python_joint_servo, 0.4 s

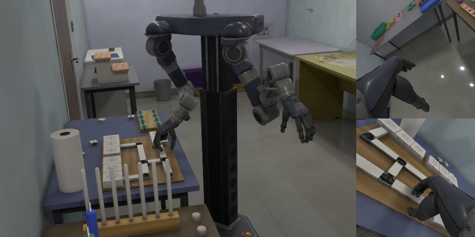R joints 26 -29 -68 105 -64 -88 83, 268 -56 43, 1 -1 -100, 70 -71 2, 32, tips 15 22 125, 23 69 125, 7 70 125, -10 40 66, -21 39 59. L joints 105 27 -49 120 16 -99 16, 267 538 216, 0 0 -100, -50 -87 0, 96, tips 15 12 123, 21 -106 124, 4 -106 125, -13 -107 122, -28 -104 102. Torso joints 653. Base. Camera 1607 1015 772, -76 -56 -33, -58 81 -6
right.servo_j([0.446, -0.510, -1.182, 1.838, -1.124, -1.538, 1.450])
right.gripper.move(0.032)
right.move_thumb(0.015, 0.022, 0.125)
right.move_index(0.023, 0.069, 0.125)
right.move_middle(0.007, 0.070, 0.125)
right.move_ring(-0.010, 0.040, 0.066)
right.move_little(-0.021, 0.039, 0.059)
left.servo_j([1.837, 0.477, -0.859, 2.087, 0.274, -1.727, 0.275])
left.gripper.move(0.096)
left.move_thumb(0.015, 0.012, 0.123)
left.move_index(0.021, -0.106, 0.124)
left.move_middle(0.004, -0.106, 0.125)
left.move_ring(-0.013, -0.107, 0.122)
left.move_little(-0.028, -0.104, 0.102)
torso.move(0.653)
base.move(0.000, 0.000, 0.000)

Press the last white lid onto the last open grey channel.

right.servo_j([0.441, -0.505, -1.155, 1.797, -1.102, -1.507, 1.470])
right.gripper.move(0.035)
right.move_thumb(0.015, 0.022, 0.124)
right.move_index(0.024, 0.073, 0.126)
right.move_middle(0.007, 0.073, 0.126)
right.move_little(-0.021, 0.039, 0.060)
left.servo_j([1.832, 0.482, -0.858, 2.086, 0.275, -1.730, 0.280])
torso.move(0.652)
